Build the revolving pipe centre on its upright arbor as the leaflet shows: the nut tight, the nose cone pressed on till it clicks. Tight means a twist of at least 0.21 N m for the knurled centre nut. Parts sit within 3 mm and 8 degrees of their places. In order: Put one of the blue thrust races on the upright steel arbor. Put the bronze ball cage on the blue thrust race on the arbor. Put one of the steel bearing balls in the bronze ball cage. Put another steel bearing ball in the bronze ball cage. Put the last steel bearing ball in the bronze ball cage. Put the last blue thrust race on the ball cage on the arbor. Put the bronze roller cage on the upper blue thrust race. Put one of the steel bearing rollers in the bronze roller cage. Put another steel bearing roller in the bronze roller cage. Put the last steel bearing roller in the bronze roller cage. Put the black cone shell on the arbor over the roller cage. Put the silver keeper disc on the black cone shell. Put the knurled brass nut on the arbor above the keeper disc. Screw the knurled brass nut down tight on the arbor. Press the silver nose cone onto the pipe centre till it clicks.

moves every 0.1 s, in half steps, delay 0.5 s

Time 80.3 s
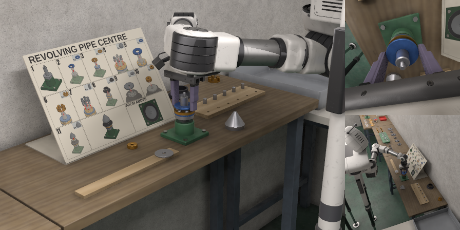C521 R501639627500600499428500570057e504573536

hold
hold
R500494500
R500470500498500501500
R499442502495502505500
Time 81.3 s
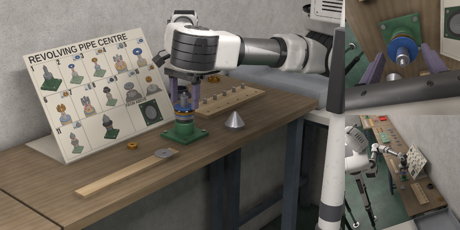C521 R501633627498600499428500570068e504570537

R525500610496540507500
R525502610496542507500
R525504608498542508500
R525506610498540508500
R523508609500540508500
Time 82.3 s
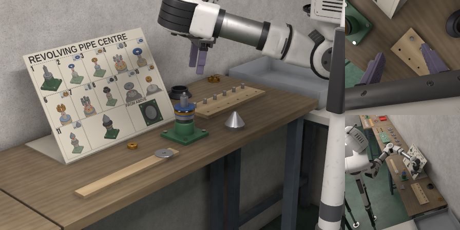C521 R512625675484599497483501599068e498563589

R525518610501540502500
R525522610501542502500
R525526608501542502500
R526530606502540501500
R526534606502540501500
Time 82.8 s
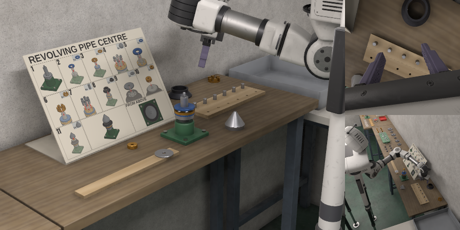C521 R519628703477597504519501598068e505567614

R525542604502542501500
R524550597502540501500
R519560579500538500500
R515566562500534500500
R505556535502524501500
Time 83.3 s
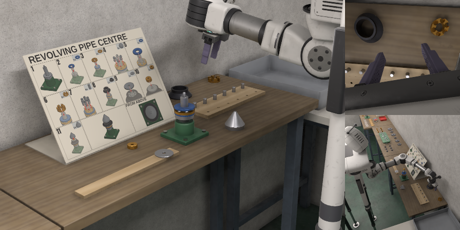C521 R526635731480597512553500585068e518574635

R501538513502512501500
R498518501502504501500
hold
hold
hold
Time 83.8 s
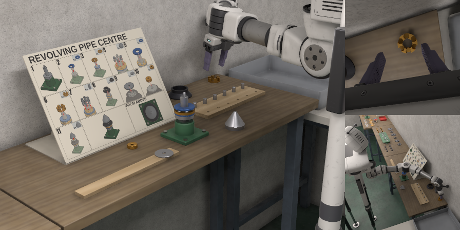C521 R532649749485597517576500565068e532585649

hold
R501506504500500500491
R501512511
R502522509
R501526504
R502528501
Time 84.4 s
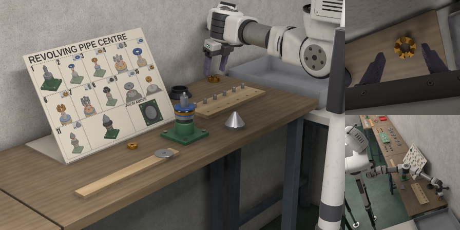C521 R531651750485597519578500563068e532586649

R502524501
R500516500
R498508499
R498504499
R500502500
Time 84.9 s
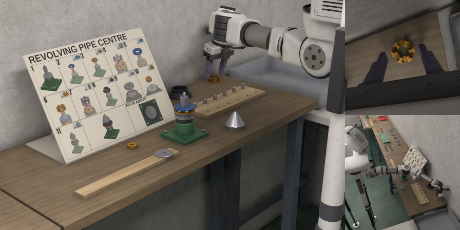C521 R532656751485597518577500563059e534589650

hold
hold
R500500500500500500477
hold
hold
